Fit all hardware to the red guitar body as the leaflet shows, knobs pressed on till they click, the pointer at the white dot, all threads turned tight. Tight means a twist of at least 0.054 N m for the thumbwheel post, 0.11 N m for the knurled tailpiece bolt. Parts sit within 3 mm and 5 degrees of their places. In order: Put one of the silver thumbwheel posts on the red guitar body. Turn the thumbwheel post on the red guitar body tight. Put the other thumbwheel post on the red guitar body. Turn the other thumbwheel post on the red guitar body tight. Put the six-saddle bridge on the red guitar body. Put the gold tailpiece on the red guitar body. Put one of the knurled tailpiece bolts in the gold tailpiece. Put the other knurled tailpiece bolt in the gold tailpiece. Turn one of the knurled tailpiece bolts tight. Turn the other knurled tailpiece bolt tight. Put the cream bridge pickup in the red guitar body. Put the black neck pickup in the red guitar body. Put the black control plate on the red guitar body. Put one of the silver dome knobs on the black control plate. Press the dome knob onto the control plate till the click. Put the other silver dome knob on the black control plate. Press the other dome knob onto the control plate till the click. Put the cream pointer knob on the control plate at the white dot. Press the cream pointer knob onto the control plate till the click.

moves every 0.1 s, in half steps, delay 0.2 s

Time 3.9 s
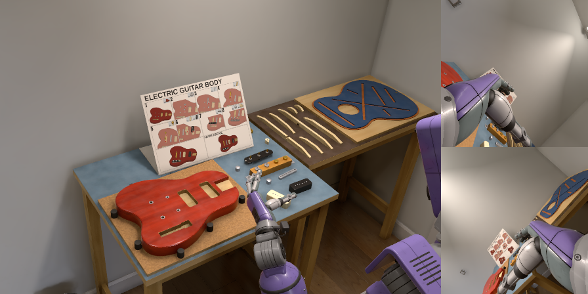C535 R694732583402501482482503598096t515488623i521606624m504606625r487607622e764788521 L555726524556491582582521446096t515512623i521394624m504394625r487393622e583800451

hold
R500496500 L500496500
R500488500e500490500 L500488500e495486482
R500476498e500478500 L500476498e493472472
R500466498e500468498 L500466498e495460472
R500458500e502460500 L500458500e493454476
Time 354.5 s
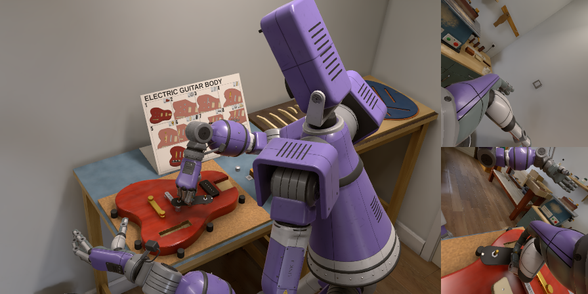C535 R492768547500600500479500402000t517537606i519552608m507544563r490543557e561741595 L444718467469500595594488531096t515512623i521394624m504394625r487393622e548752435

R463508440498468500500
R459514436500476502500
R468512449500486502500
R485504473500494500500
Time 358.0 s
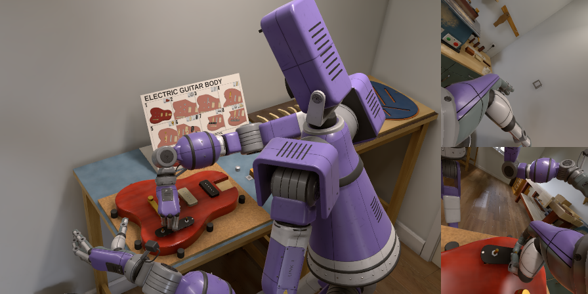C535 R483780532505600495512494401000t518537606i519552608m507545562r490543556e542728583 L444718467469500595594488531096t515512623i521394624m504394625r487393622e548752435

R500508500
hold
R500502500
hold
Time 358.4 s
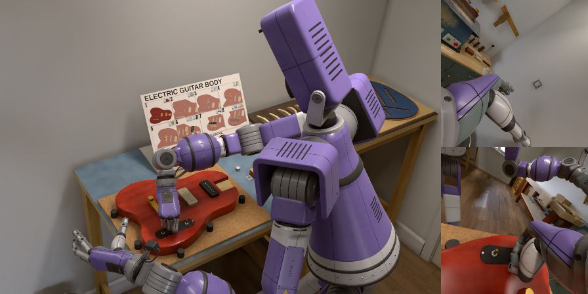C535 R483781532505600495513494401000t518537606i519552608m507545562r490543556e542728582 L444718467469500595594488531096t515512623i521394624m504394625r487393622e548752435

R500500500
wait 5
Rt503518489i504484488
Rt501508496i502492496
Rt500499500i500499500
Ri500501500
Rt500498500i498502500
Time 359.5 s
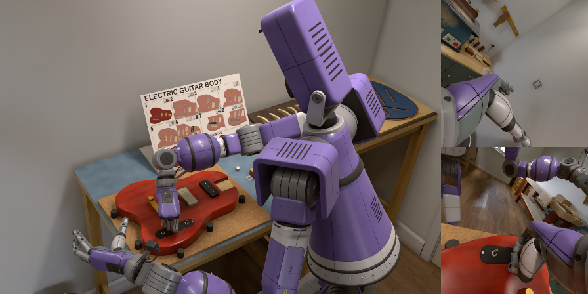C535 R483781532505600495512494401000t518537606i521552609m507545562r490543556e542728582 L444718467469500595594488531096t515512623i521394624m504394625r487393622e548752435

Rt500498500i499503500
Rt500496500i499504500
Rt499490500i498513499m500499505r500498504
Rt499492500i498510499m500498507r500499505
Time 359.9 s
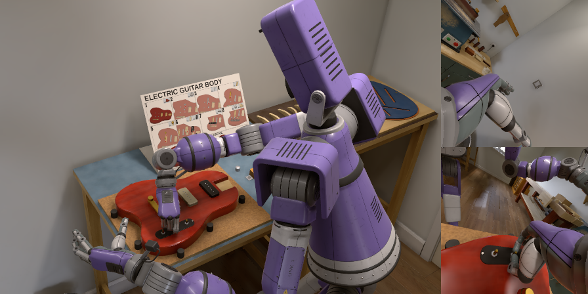C535 R483781532505600495512494401002t518534606i519556609m507545562r490543556e542728582 L444718467469500595594488531096t515512623i521394624m504394625r487393622e548752435

Rt500497500i499506499m500499508r500500506
Rt500502500m499500507r500499506
hold
Rt500502500m500500503r500498504
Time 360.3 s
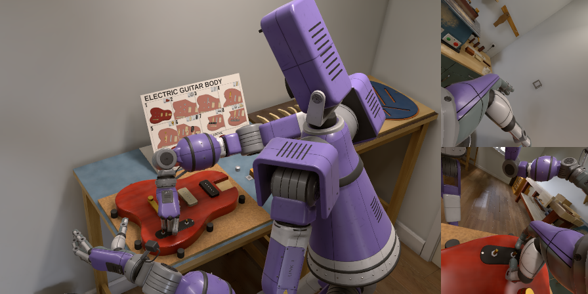C535 R483781532505600495512494401012t517527607i518565608m507544571r490542562e542728582 L444718467469500595594488531096t515512623i521394624m504394625r487393622e548752435

hold
Rm500500501r500500501
hold
R500488500
R500474500
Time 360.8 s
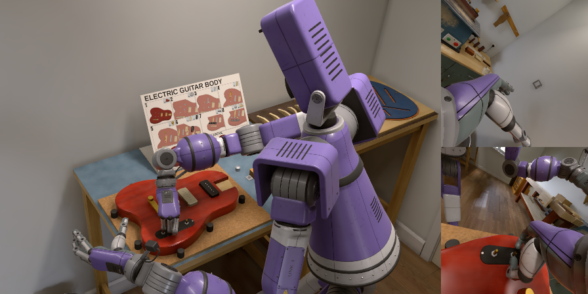C535 R483781532505600495512494401010t517529607i518565608m506544574r490540566e542728582 L444718467469500595594488531096t515512623i521394624m504394625r487393622e548752435

R500462500
R500460500
R500472500
R500488500
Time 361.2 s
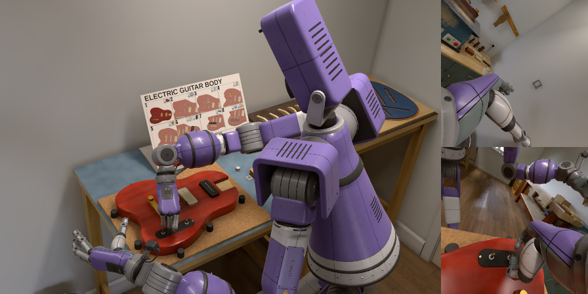C535 R483774532504600495512494401010t517529607i518565608m506544574r490540566e541726584 L444718467469500595594488531096t515512623i521394624m504394625r487393622e548752435

hold
hold
Ri500500501
Rt501496506i499506508
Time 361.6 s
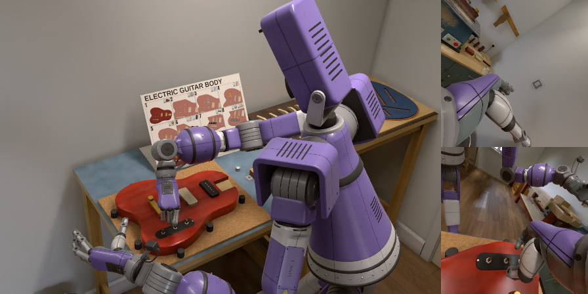C535 R483773532505600495512494401010t517529607i518565608m506544574r490540566e541726585 L444718467469500595594488531096t515512623i521394624m504394625r487393622e548752435

Rt500483515i497519516
Rt499468517i497533515
Rt499468511i499533507
Rt498475502
hold
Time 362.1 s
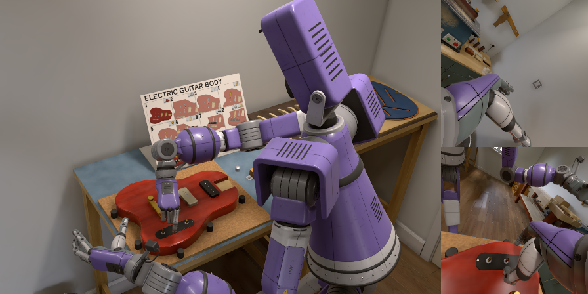C535 R483773532505600495512494401055t517501625i514598625m506544574r490540566e541726584 L444718467469500595594488531096t515512623i521394624m504394625r487393622e548752435

Rt498494499
hold
hold
hold
hold
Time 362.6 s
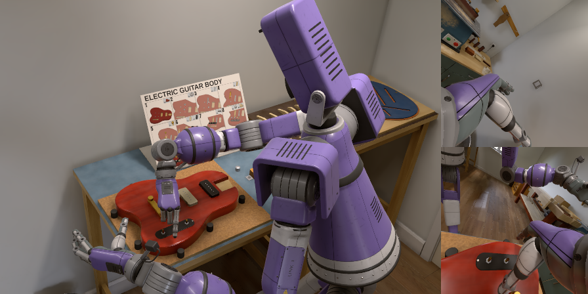C535 R483773532505600495512494401071t515488623i515605624m506544574r490540566e541726584 L444718467469500595594488531096t515512623i521394624m504394625r487393622e548752435

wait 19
R500496502t501503501i500497501
R504476508t501510501i500489501
R511456518500504502500t500515501i500484501
R526448545500514506500t500513500i500486500
R541452572500522508500t500511500i500488500
